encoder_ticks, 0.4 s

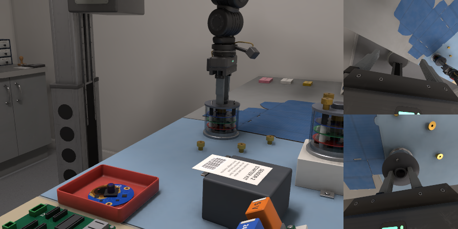R joints 85 44 -112 99 -65 -8 -21, 490 -336 927, 0 0 -100, -25 -97 0, 38. L joints 121 -4 -127 57 -75 47 146, 626 91 1248, 0 0 -100, 0 -100 0, 110. Torso joints 864. Base. Camera 515 -1281 1130, -17 95 -26, 98 18 1
3018,2548,768,3179,1309,1961,1812,38,3426,2005,602,2695,1190,2581,3712,110,864,0,0,2048

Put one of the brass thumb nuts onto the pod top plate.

3046,2544,770,3147,1295,1997,1728,38,3426,2004,600,2692,1190,2583,3710,110,864,0,0,2048
